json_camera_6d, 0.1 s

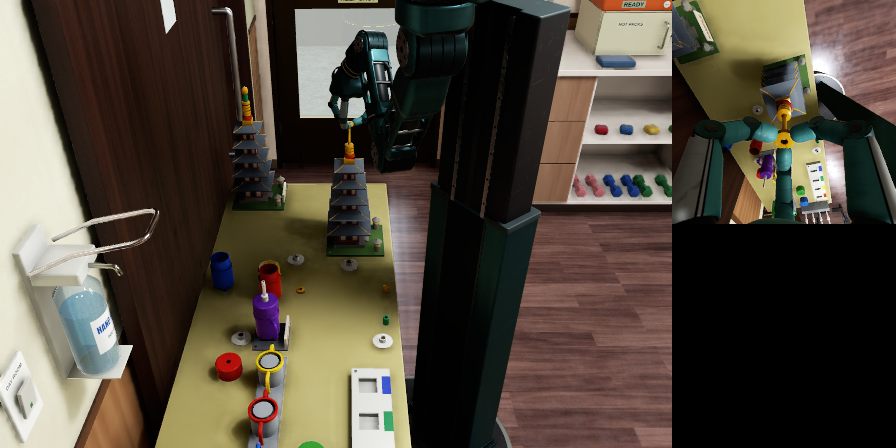R 34 -253 1620, 1 82 57, 70 40 -59, 18, tips 0 -17 135, 15 8 135, -15 9 135. Base. Camera 1808, -1 -82 -57
{"arm": {"position": [0.034, -0.253, 1.620], "rotation": [0.715, -0.404, 0.571, 0.699, 0.397, -0.594], "gripper": 0.018, "thumb": [0.000, -0.017, 0.135], "index": [0.015, 0.008, 0.135], "middle": [-0.015, 0.009, 0.135]}, "base": [0.000, 0.000, 0.000]}

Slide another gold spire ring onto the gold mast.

{"arm": {"position": [0.034, -0.247, 1.625], "rotation": [0.714, -0.405, 0.571, 0.700, 0.398, -0.593], "gripper": 0.003, "thumb": [0.000, -0.014, 0.134], "index": [0.007, 0.004, 0.130], "middle": [-0.008, 0.003, 0.130]}, "base": [0.000, 0.000, 0.000]}
